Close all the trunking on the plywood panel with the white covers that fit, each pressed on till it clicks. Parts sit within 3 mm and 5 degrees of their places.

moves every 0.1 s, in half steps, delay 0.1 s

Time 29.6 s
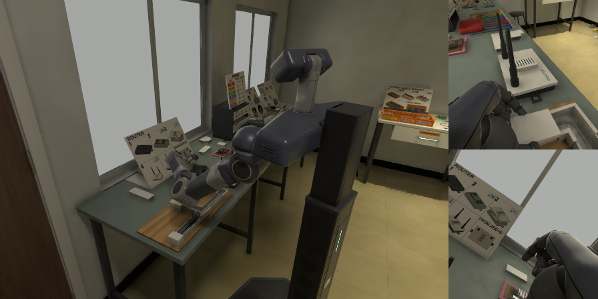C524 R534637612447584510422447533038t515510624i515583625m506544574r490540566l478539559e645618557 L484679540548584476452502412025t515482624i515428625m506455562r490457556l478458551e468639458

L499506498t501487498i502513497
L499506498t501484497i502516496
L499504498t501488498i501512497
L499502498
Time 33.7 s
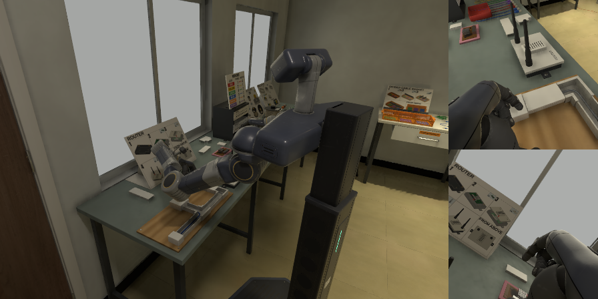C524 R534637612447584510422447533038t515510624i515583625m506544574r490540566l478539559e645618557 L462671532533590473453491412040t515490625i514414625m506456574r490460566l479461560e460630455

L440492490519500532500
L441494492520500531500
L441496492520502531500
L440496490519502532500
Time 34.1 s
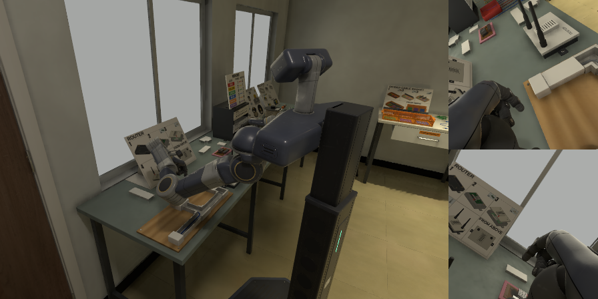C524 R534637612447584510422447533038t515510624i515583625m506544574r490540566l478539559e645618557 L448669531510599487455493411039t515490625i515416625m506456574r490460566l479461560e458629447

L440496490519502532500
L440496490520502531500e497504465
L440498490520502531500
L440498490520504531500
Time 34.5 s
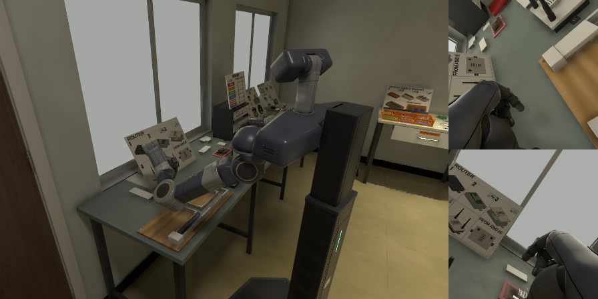C524 R534637612447584510422447533038t515510624i515583625m506544574r490540566l478539559e645618557 L433669530486599501455495411039t515490625i515416625m506456574r490460566l479461560e457630440

L440498490520504531500
L440500490521502533500
L440502490521502533500
L438502490520504531500
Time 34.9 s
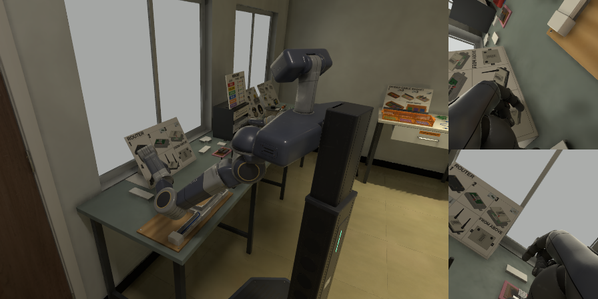C524 R534637612447584510422447533038t515510624i515583625m506544574r490540566l478539559e645618557 L419669529463591517454498411039t515490625i515416625m506456574r490460566l479461560e459634433

L434506492519504526500
L426514492512502519500
L435524494508502512500
L461530496
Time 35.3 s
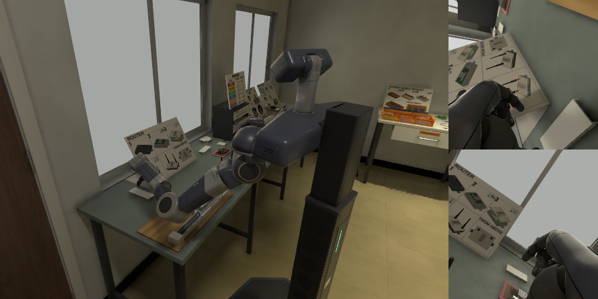C524 R534637612448584510422447533038t515510624i515583625m506544574r490540566l478539559e645618557 L403671528449581528452499412039t515490625i515416625m506456574r490460566l479461560e461637432

L486526496501500502500
L497512499
L501502497e497494499
hold
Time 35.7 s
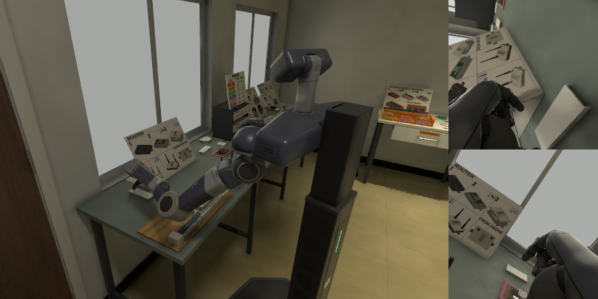C524 R534637612448584510422447533038t515510624i515583625m506544574r490540566l478539559e645618557 L400675528448580529451500413039t515490625i515416625m506456574r490460566l479461560e461637434

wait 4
L502498499
hold
L502498499
hold
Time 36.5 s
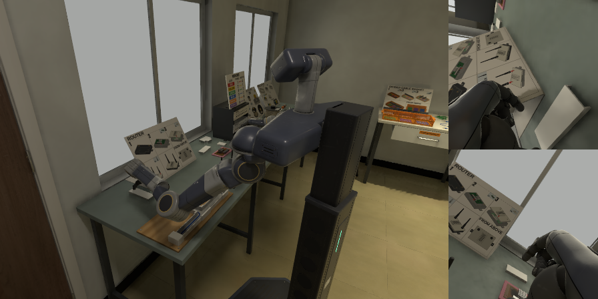C524 R534637612448584510422447533038t515510624i515583625m506544574r490540566l478539559e645618557 L400675528448580529451500413039t515490625i515416625m506456574r490460566l479461560e461637433

hold
L502518499
L503536497
L503546497
L501544497502498499500
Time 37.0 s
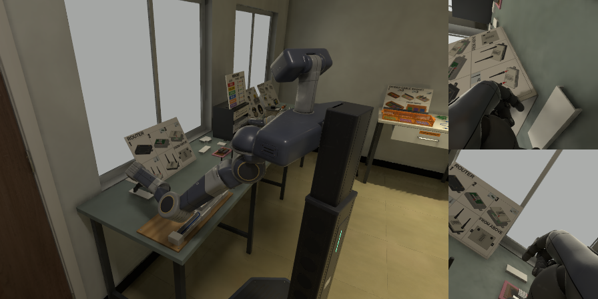C524 R534637612448584510422447533038t515510624i515583625m506544574r490540566l478539559e645618557 L400680528448580529451500413039t515490625i515416625m506456574r490460566l479461560e462638434

L501538497
L501526497
L502512499
hold
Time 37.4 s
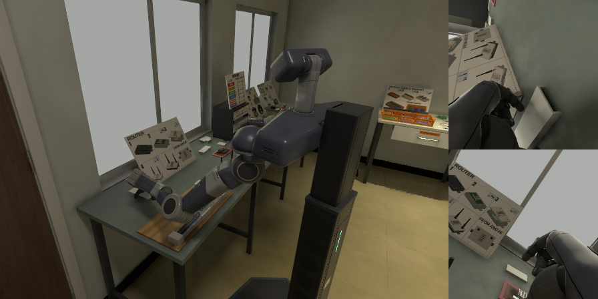C524 R534637612448584510422447533038t515510624i515583625m506544574r490540566l478539559e645618557 L400688528448580529452500412039t515490625i515416625m506456574r490460566l479461560e464641436

L501500497
Lt500498500i500504500
Lt500490500i500512500
Lt500490500i500512500
Lt500490500i500505500
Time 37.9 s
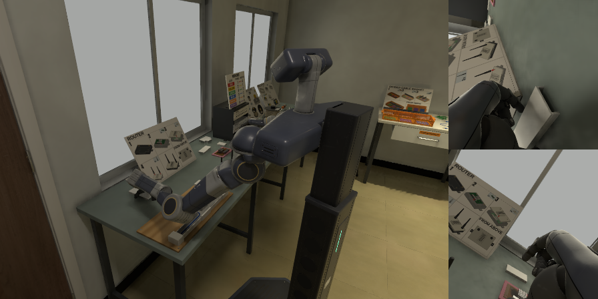C524 R534637612448584510422447533038t515510624i515583625m506544574r490540566l478539559e645618557 L400688528448580529452500412035t514488625i515420625m506456574r490460566l479461560e464641436

Lt501502500i500501500
Lt502486497i502517496m500500498r500500498l500500499
Lt504469491i505534489m500500497r500500497l501500497
Lt505456483i507542481m500500497
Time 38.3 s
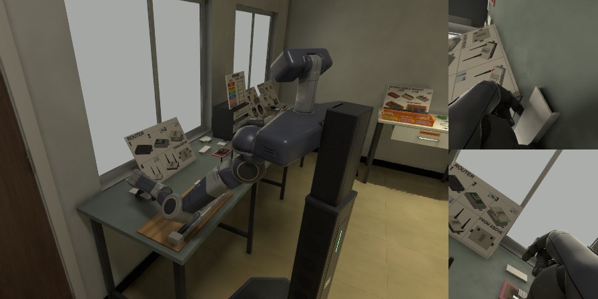C524 R534637612448584510422447533038t515510624i515583625m506544574r490540566l478539559e645618557 L400688528448580529452500412025t514482624i515428625m506456573r490460565l479461559e464641436

Lt505458484i506540482m500500497r500500497l501499497
Lm500500497r500500497l501500497
L501496497t504466489i505535487m500500497
L501478497t503474493i504527492m500500497r500500497l500500498
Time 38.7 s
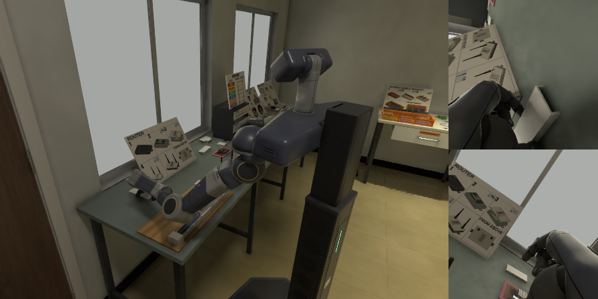C524 R534637612448584510422447533038t515510624i515583625m506544574r490540566l478539559e645618557 L400688528448580529452500412023t515480624i515428625m506456569r490460561l479461555e464641436

L506458498t501482496i502519495m500500497l500500498
L527442498500498500500t500491498i501511498m500500497r500500497l500500498e494494475
L551436496500494500500t500493499i499509499m500500497l500499498
L570444495499484498500t501493499i501508499m500500497r499499498
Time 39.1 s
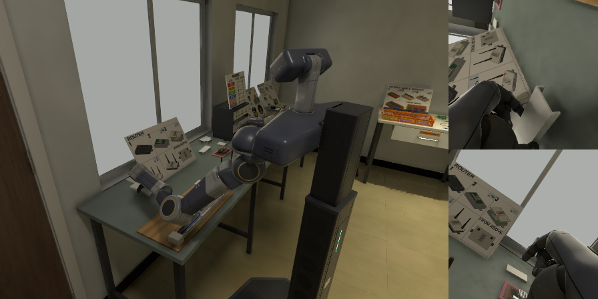C524 R534637612448584510422447533038t515510624i515583625m506544574r490540566l478539559e645618557 L404679528447580528453500412025t515482624i515428625m506456566r491460558l479461553e463640432

L583458497499474498500t501489499i501511498m500499498
L583470497499472498500t501484497i502515496l500499499
L573476498499476498500t501480496i502519495r500499499
L556482497499484498500t502477495i503521494l500499499
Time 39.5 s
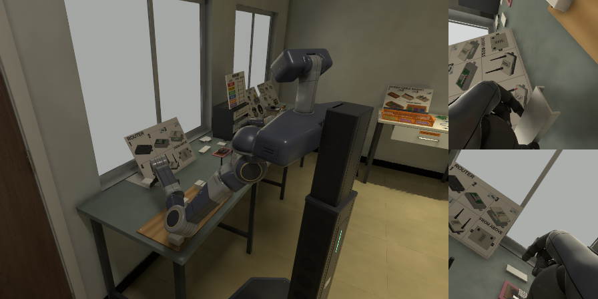C524 R534637612447584510422447533038t515510624i515583625m506544574r490540566l478539559e645618557 L421670527444581518469500405025t515482624i515429625m506455563r490459557l479459552e468645425

L539488496499490498500t502474494i504524493r500498499
L520494498t501476495i503522494m500500499
Lt501485497i502514497
L501500497t501487498i501512498
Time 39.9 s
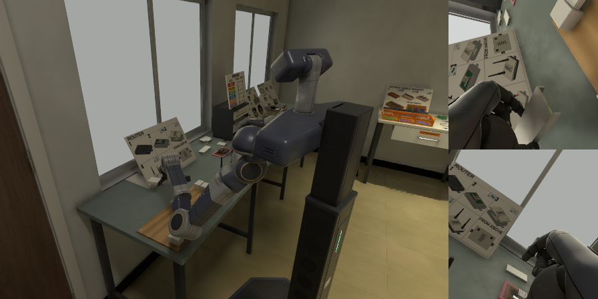C524 R534637612448584510422447533038t515510624i515583625m506544574r490540566l478539559e645618557 L428668526444581514476500403025t515482624i515429625m506455563r490457556l478459551e472649425

hold
Lt501488498
Li501512497
Lt501489498 B500498503
B500491513
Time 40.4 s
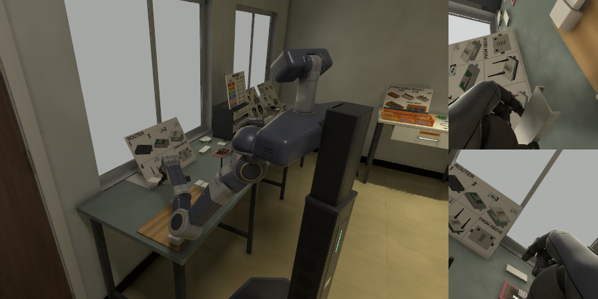C524 R534637612448584510422447533038t515510624i515583625m506544574r490540566l478539559e645618557 L428668526444581514476500403026t515482624i515428626m506455562r490457556l478459551e472649425

B501480528
Lt501486498i502513498 B502470542
Lt501484497i502514497 B502462553
B503456562
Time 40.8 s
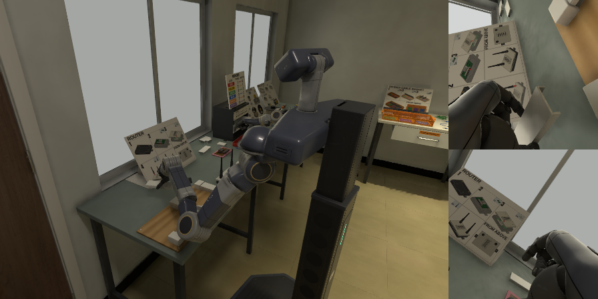C524 R525637615447585505419447525038t515510624i515583625m506544574r490540566l478539559e642618568 L428668519443582509485500401026t515482624i515428625m506455562r490457556l478459551e479648423

B503451568
Lt500486498 B504449572
Li501514497 B504450572
Li501513497 B504453568
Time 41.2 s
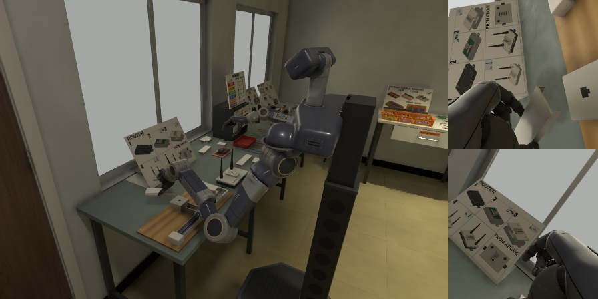C524 R506637618447584494415447508038t515510624i515583625m506544574r490540566l478539559e631618597 L432668504442581496506500400025t515482624i515428625m506455562r490457556l478459551e501648421

Lt501486498 B503457561
B502463552
Lt501487498 B502472540
B501482527
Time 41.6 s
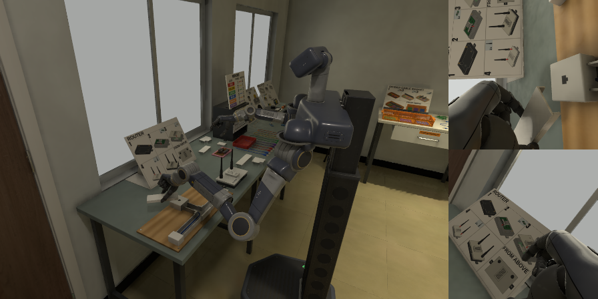C524 R490637619449584484415447493038t515510624i515583625m506544574r490540566l478539559e615618620 L436668493444581486524500403026t514482624i515429625m506455562r490457556l478459551e521649423

B500491513
B498495508
B494490516
B489481531
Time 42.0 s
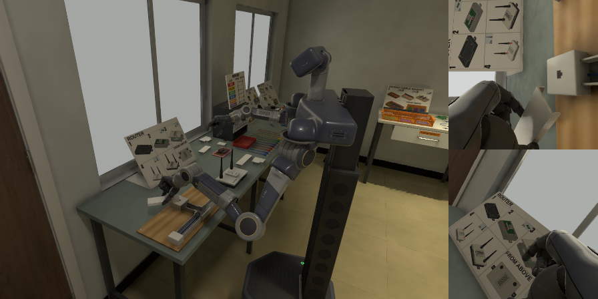C524 R485637617450585482416447488038t515510624i515583625m506544574r490540566l478539559e610618626 L438669489445582484528500404026t514482624i515429625m506455562r490457556l478459551e527649424

B485471545
B482464556
B480459565
B479456570
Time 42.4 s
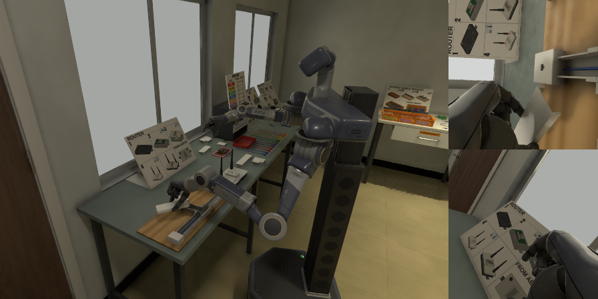C524 R480637611453584475418447476038t515510624i515583625m506544574r490540566l478539559e603618636 L452668477447581476542500409026t514482624i515429625m506455562r490457556l478459551e546649426

B479455572
B479455571
B480458567
B481462561
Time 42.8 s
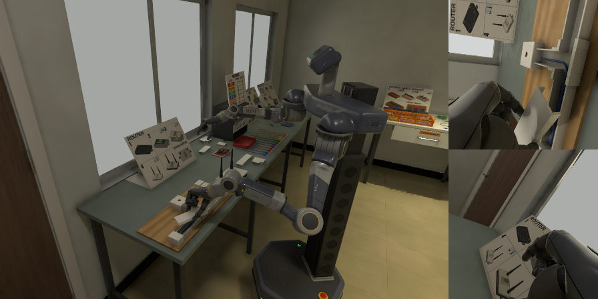C524 R472637600459584465425447459038t515510624i515583625m506544574r490540566l478539559e586618652 L473668464454582465561500420026t514482624i515429625m506455562r490457556l478459551e576649433

B484468551
B488476539
B492485525
B496494511
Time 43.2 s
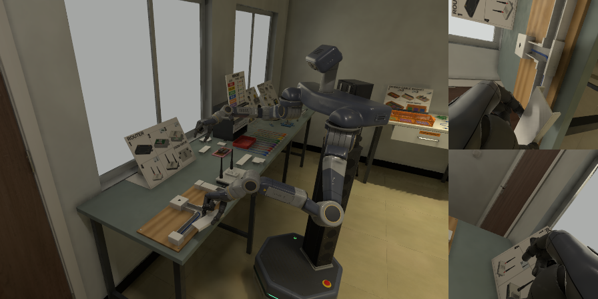C524 R468637592465584460432447449038t515510624i515583625m506544574r490540566l478539559e573618660 L489668458459581459571500430026t514482624i515429625m506455562r490457556l478459551e597649443

hold
hold
hold
hold
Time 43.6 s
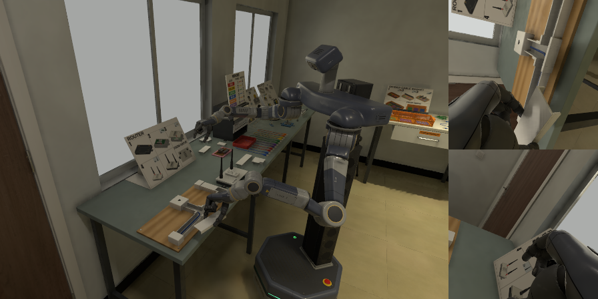C524 R468637591465585460433447448038t515510624i515583625m506544574r490540566l478539559e571618661 L490668456460582458572500431026t514482624i515429625m506455562r490457556l478459551e600648444

hold
hold
hold
hold
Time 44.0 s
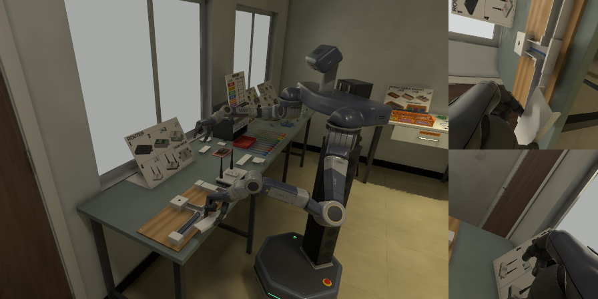C524 R468637591465584460432447448038t515510624i515583625m506544574r490540566l478539559e571618661 L490668457460581458572500431026t514482624i515429625m506455562r490457556l478459551e600649444

L482498510500492500500
L459496522502484499500
L437496533504476499500t501486498
L424498537504470499500t501483497i502516496
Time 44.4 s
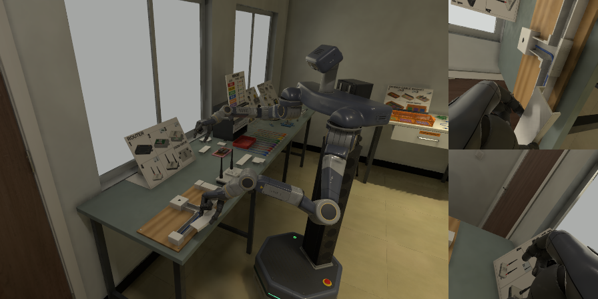C524 R468637591465584460432447448038t515510624i515583625m506544574r490540566l478539559e571618661 L484668460464582456577500437026t514482624i515429625m506455562r490457556l478459551e595647445

L424508539502472499500t501480496i502519495
L434520536501480502500t502478495i503521494
L459530522501490502500t502476494i504523493
L485534507t502474493i504525492
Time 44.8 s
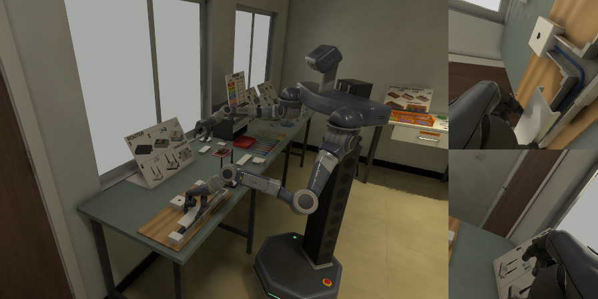C524 R468637591465585460432447448038t515510624i515583625m506544574r490540566l478539559e571618661 L469671468473583452587500451025t514482624i514429625m506455562r490457556l478459551e578643452

L500524500t502474494
Lt501481496i502518495
Lt500489499i502512498
Lt500489499i502511498
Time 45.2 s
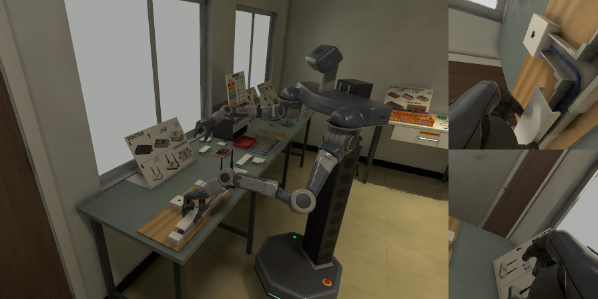C524 R468637591465584460432447448038t515510624i515583625m506544574r490540566l478539559e572618661 L468676468473583452588500452025t514482624i514429625m506455562r490457556l478459551e577643455

L502500499i502510498
L501506497
L501510497t501489498
L501512497
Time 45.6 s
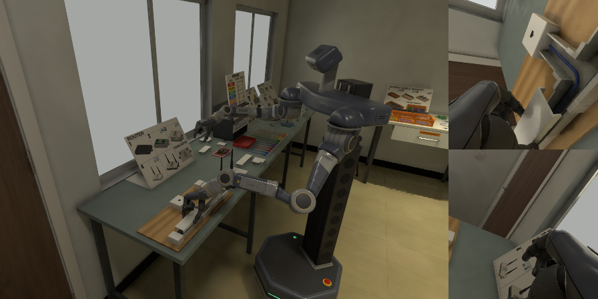C524 R468637591465584460432447448038t515510624i515583625m506544574r490540566l478539559e572618661 L468677468473583452588501452026t514483625i515428625m506455562r490457556l478459551e577643455

L501512497
L501508496t501488498i501511498
L500504494t501486498i501513497
L500502494499498503500
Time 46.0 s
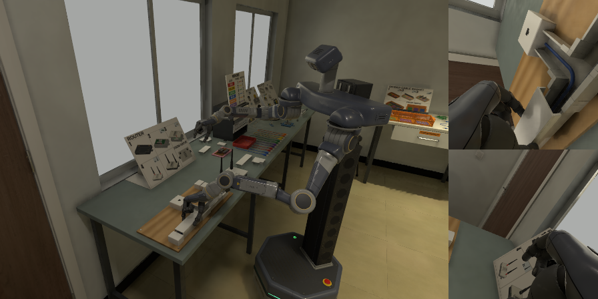C524 R468637591465584460432447448038t515510624i515583625m506544574r490540566l478539559e572618661 L468679467473583452588500452026t514482624i515428625m506455562r490457556l478459551e577644455

L501504497t502486498
L503508501496500501500
L504510501496500501500
L504508501497500503500
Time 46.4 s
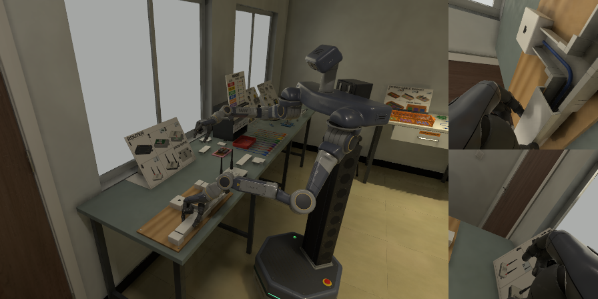C524 R468637591465584460432447448038t515510624i515583625m506544574r490540566l478539559e572618661 L467681467472582450588500452026t515482624i515429625m506455562r490457556l478459551e577645456

L504504501497500503500
Lt501484497i503516496
Lt501487498i502513497
L504500499
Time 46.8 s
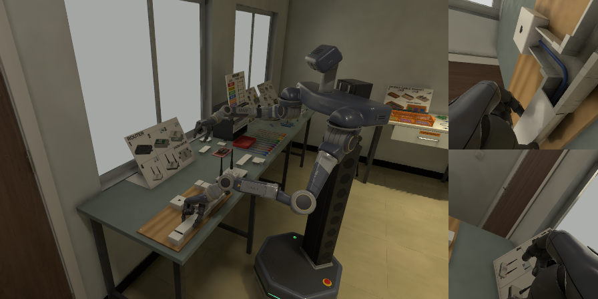C524 R468637591465584460432447448038t515510624i515583625m506544574r490540566l478539559e572618661 L467681467471581448588501452025t515482624i515428625m506455562r490457556l478459551e578646456

hold
L502496499t501486498i502514497
L502486499502500499500
L502474499503500497500
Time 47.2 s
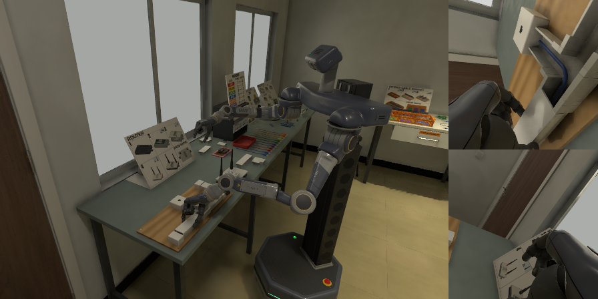C524 R468637591465584460432447448038t515510624i515583625m506544574r490540566l478539559e572618661 L468681467471581448588501452025t514482624i515428625m506455562r490457556l478459551e578646456

L502470499505500496500e488482487
L503474501505500496500
L503484501
hold
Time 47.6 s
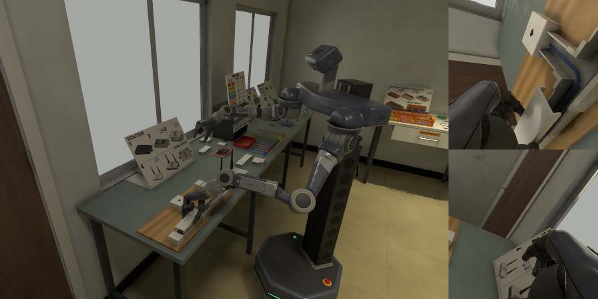C524 R468637591465584460432447448038t515510624i515583625m506544574r490540566l478539559e572619661 L468676468473583451588500452025t514482624i516428625m506455562r490457556l478459551e576643454

L502498499
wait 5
L503500497
hold
hold
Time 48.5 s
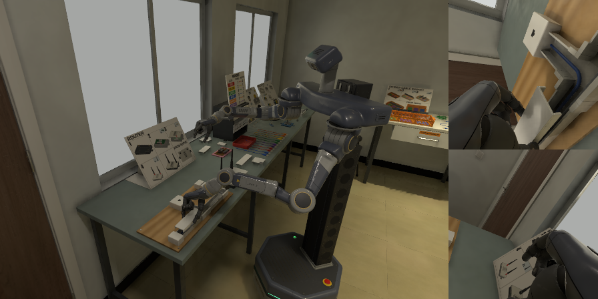C524 R468637591465584460432447448038t515510624i515583625m506544574r490540566l478539559e572619661 L468676467474583451588500452025t514482624i516428625m506455562r490457556l478459551e576643454

hold
L503504501502500499500
L500510500
L500512500
L501512497
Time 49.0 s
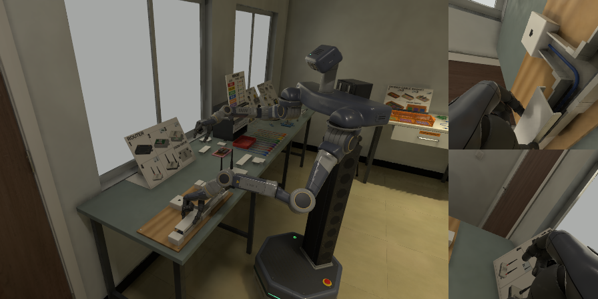C524 R468637591465584460432447448038t515510624i515583625m506544574r490540566l478539559e572619661 L467677468474584452588500452025t514482624i516428625m506455562r490457556l478459551e576643454

L501508496
L499504492
L500502494
L501504497
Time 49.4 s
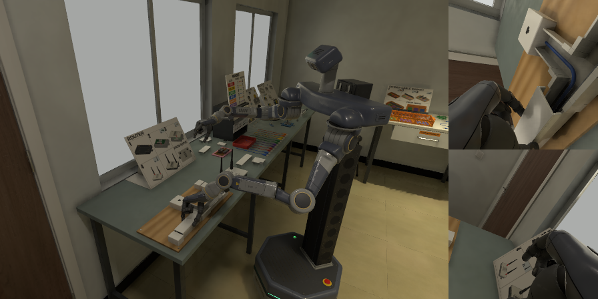C524 R468637591465584460432447448038t515510624i515583625m506544574r490540566l478539559e572619661 L467679467474584452588500452025t515482624i516428625m506455562r490457556l478459551e576643455

L502508499497500503500
L504510501495500504500
L504508501
L503504501496500501500
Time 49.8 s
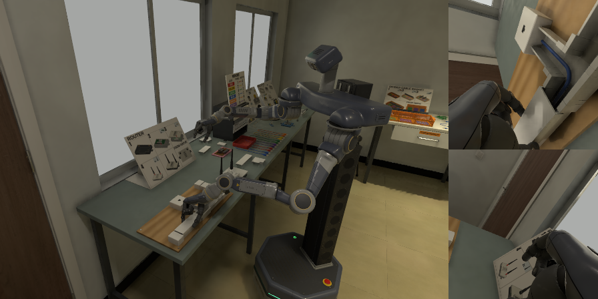C524 R468637591465584460432447448038t515510624i515583625m506544574r490540566l478539559e572619661 L467681467473582450588500452025t515482625i516428625m506455562r490457556l478459551e577644455

hold
hold
hold
L504502499
L504504499t501490498i501510498
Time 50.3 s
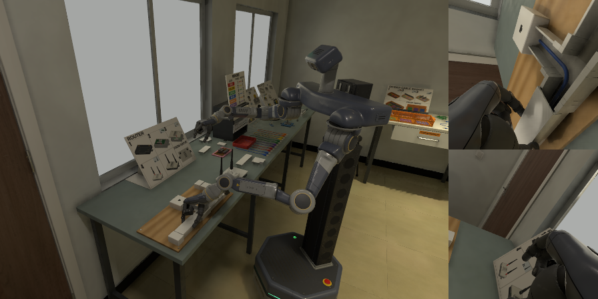C524 R468637591465584460432447448038t515510624i515583625m506544574r490540566l478539559e572619661 L467682467472581449588500452025t515482625i516428625m506455562r490457556l478459551e577645456

Lt500497500i500504500
L502500499t500501500i500499500
Lt500502500i500498500
Lt500503500i500497500
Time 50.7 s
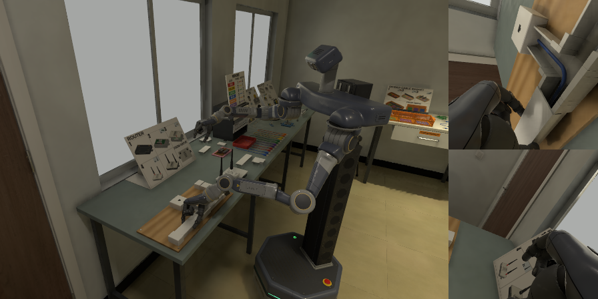C524 R468637591465584460432447448038t515510624i515583625m506544574r490540566l478539559e572619661 L467682467472581449588500452027t515483625i515427626m506455562r490457556l478459551e577645456

Lt500504500i500496500
Lt500503500i500495500m500501505r500500503l500500503
Lt500501500m500502507r500501504l500501503
L504494499t501499500m500501508r500502507l501502506
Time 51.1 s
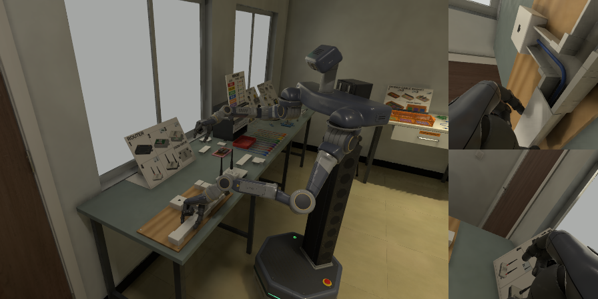C524 R468637591465584460432447448038t515510624i515583625m506544574r490540566l478539559e572619661 L467682467472581449588500452033t515487625i515422626m506456565r490457558l478459552e577645456

L510472497499500496500t500499500m500500506l500501504
L517454493495500491500t500499500m500500505r500500503l500500503
L529472486494500487500r500500502l500500502
L538502481493500485500m500500502r500500502
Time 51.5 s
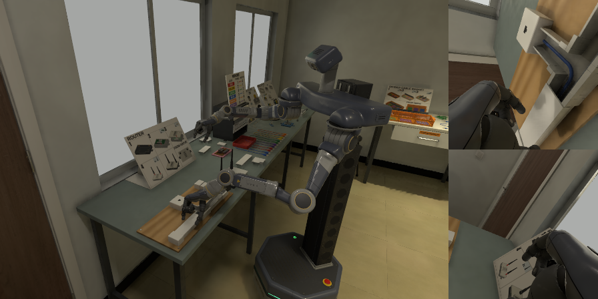C524 R468637591465584460432447448038t515510624i515583625m506544574r490540566l478539559e572619661 L470676466476581447588495452032t515486625i515421626m506457573r490459563l478460557e577643455

L529518486494500489500
L511520494l500500501
L504522499r500501501
L503530497
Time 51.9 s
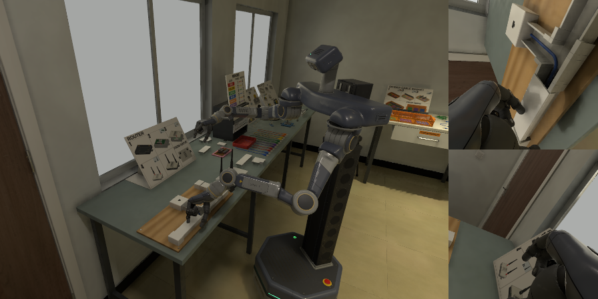C524 R469637591465584460433447448038t515510624i515583625m506544574r490540566l478539559e571618661 L474679464480580444587489452032t515486625i514422625m506457574r490459565l478460559e578644453

L503532495l501501501
L504534494
Li502497501
Li502496501
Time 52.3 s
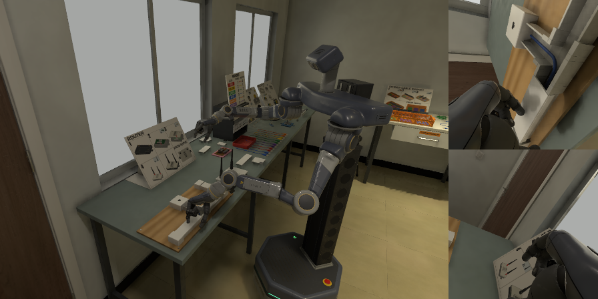C524 R469637592465584459433447449038t515510624i515583625m506544574r490540566l478539559e571618661 L474679465477580444587491452031t515486625i514424624m506457574r490460566l479461560e579645454

Li503495502
hold
R501500502 L506528494i504494502
R506506519502500499500 L508508491i504493501
R513514542504498501500 L511482488e492484488
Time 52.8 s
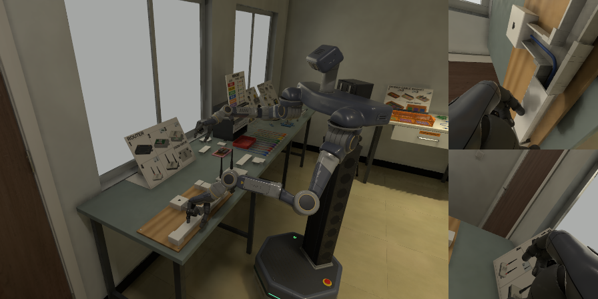C524 R469637592465584460433447448038t515510624i515583625m506544574r490540566l478539559e571619661 L474679465477580444587491452032t515486625i514422625m506457574r490460566l479461560e579645454

R522520569513494502500 L522452476503498495500i504496501e505482475
R531522589521492502500 L539424464508498499500i501500500
R537522595526492502500e538494509 L550424459520498502500i498503500
R537524595528492504500e537488509 L549438457531498505500i497504499
